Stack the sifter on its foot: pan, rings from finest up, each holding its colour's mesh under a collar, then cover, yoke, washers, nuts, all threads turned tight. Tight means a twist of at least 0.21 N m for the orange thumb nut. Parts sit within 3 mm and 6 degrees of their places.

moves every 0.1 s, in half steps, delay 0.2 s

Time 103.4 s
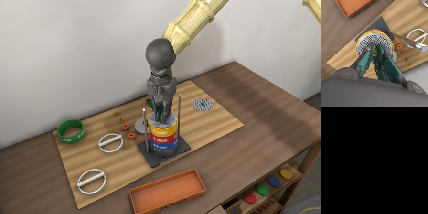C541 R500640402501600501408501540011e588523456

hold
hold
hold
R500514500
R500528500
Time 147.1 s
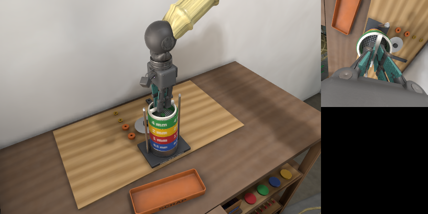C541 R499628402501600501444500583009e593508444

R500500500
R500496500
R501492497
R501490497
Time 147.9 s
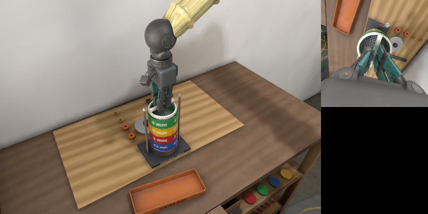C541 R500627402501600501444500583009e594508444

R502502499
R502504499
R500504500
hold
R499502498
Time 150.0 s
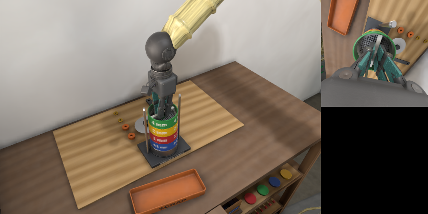C541 R500636403501600501445500583009e590510444

hold
R499500498500500500523
hold
hold
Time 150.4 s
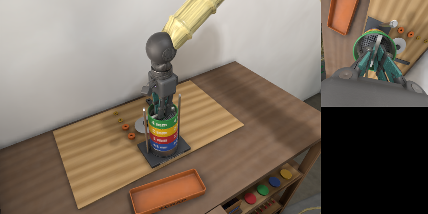C541 R500636402501600501444500583009e590510444

hold
R500494500
R498470504500496500500
R493446512500490500503
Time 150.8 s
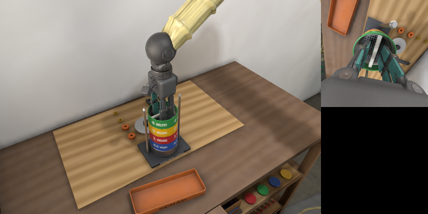C541 R500636402501600501444500583033e589510444

R479444536500484500500
R462458562500480500508e510520529
R452488578499478498500e496534534
R451516581500478500506e482544534
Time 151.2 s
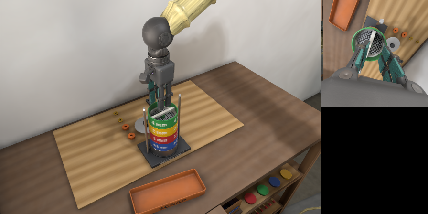C541 R496626408501600501437500578039e594511448

R455540576500478500500e474550532
R460558566501476502500
R468576553503476501503
R475588541503476501500
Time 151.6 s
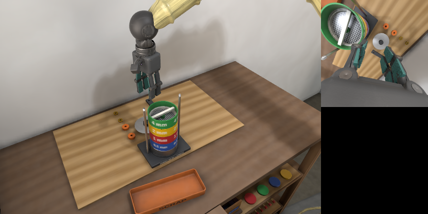C541 R486630425502600499425502566047e591519455

R483596526501478502500
R493598512501482502500
R498592504501488502500e467538505
R500580500e470530498
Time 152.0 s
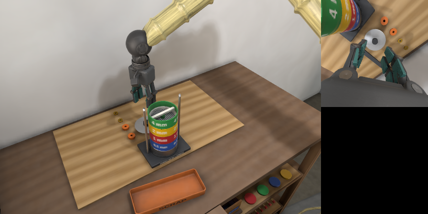C541 R482650433502600500415501552050e583532460

R501558497e477522498
R502538499e486516500
R502520499e493508500
R502508499e498504501
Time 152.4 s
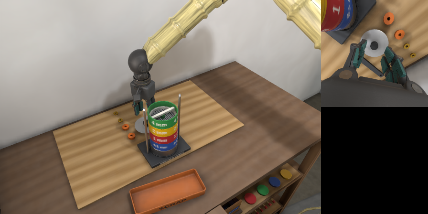C541 R482665433502600500413501549050e577539461

hold
hold
R501524497
R501548497
R499552498
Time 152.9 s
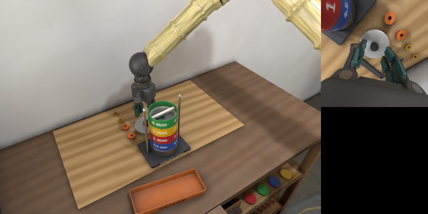C541 R482667433501600500413501549050e576540461

R500536500
R502520499
R502508499
hold
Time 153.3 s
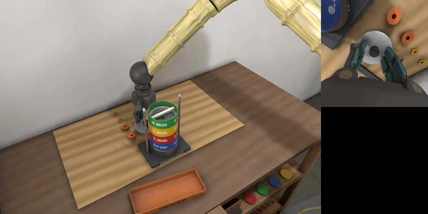C541 R482677433501600500413501549050e572545461

hold
R499498498500500500464
hold
hold
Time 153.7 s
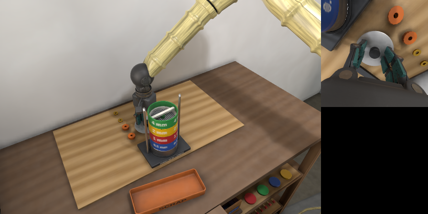C541 R482678433501600500413501549050e572545461

hold
R502496499
R502470499e511482498
R500436500e523468499
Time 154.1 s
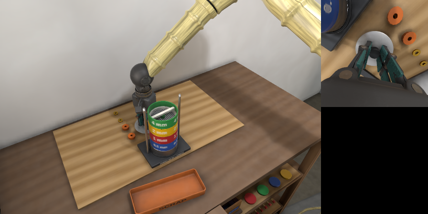C541 R482678433501600500413501549025e571545461

R499408498e534460501
R501398497e539458500
R501394497e539458498
R501394497e539460498
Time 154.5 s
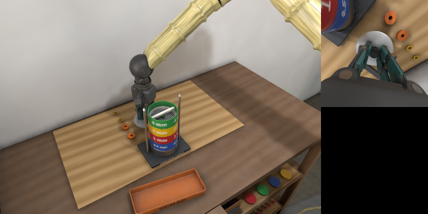C541 R482666433501600500413500549025e576539461

R504394492e537458494
R507394486e536458493
R514398471e535458488
R522404461e536456485
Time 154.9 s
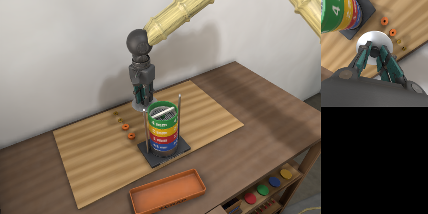C541 R482643433501600500413500549025e585530460

R530414448e535456484
R537424437e533458480
R542438426499500498500e532458479
R546450421
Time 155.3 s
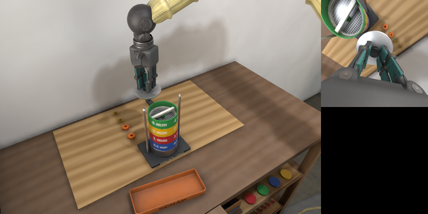C541 R486623425501600501413500549025e593521458

R546470421
R541492429
R526514453
R510526479
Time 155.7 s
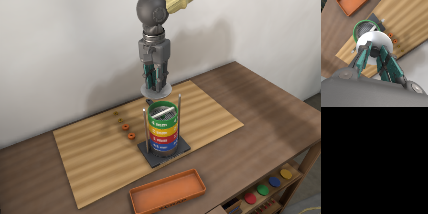C541 R496612409501600501413500549025e599513453

R503522493
hold
R502500499
hold
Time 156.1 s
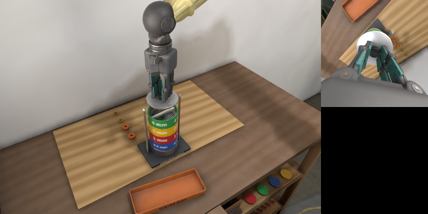C541 R499616402501600500413501549025e598512452

hold
hold
R502520499498500501500
R502540499497500502500
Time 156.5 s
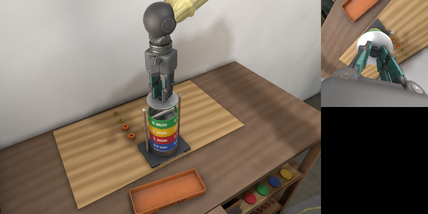C541 R499616402501600500413501549025e598512452

R500544500e488510503
R500534500
R501520497
R502512499
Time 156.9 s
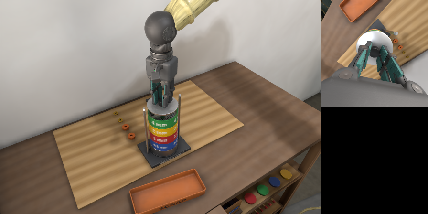C541 R499623403501600499413501549025e596514453

R500506500
hold
R501500497
R501500497
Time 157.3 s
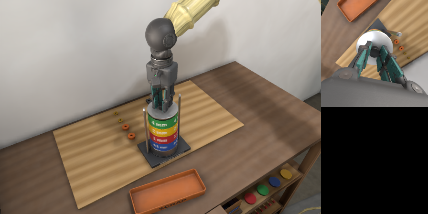C541 R500627403500600499413501549025e595515453

hold
R500502500
R500506500
R502510499
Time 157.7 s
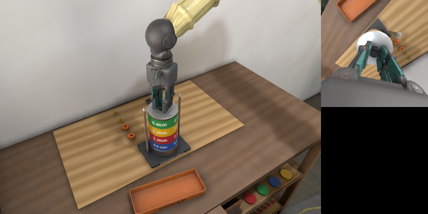C541 R500627402500600499413501549025e595515453

hold
hold
R502500499
R502496499
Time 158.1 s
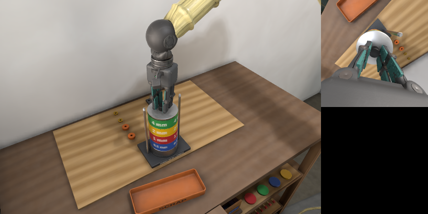C541 R500628403500600498413501549025e595515453

R500490500
R499486498
R501490497
hold
hold
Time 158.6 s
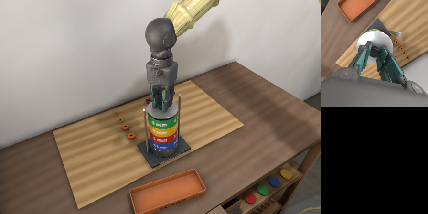C541 R500626402500600499413501549025e595515453

hold
R500500500
R501504502
hold
R500502500
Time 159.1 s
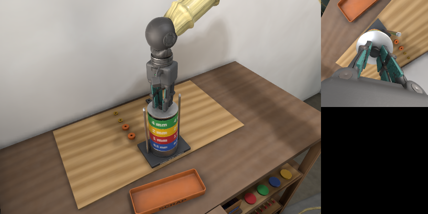C541 R500626402500600499413501549025e595515453

hold
R501500497
hold
R500502500
R500506500
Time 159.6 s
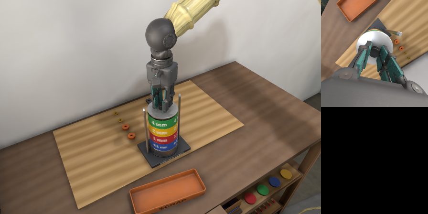C541 R500627403500600499413501549025e595515453

R502510499
hold
hold
hold
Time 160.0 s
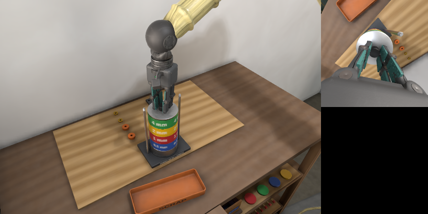C541 R500628403500600499413501549025e595515453

R500502500500500500525
hold
hold
hold
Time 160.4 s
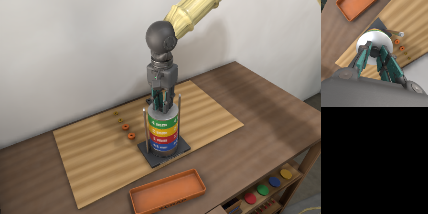C541 R500629403501600499413501549030e594515453

hold
hold
R499482503500496500500
R498454508502490499500
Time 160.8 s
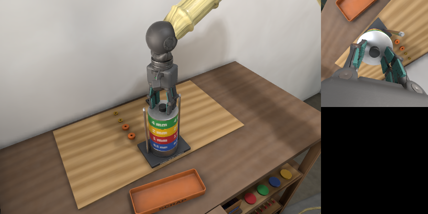C541 R500629403500600499413501549050e594515453

R496444529502482499500
R491458562502472499500e528516531
R486486587502464499500e525532544
R482514599500464500500e516546549
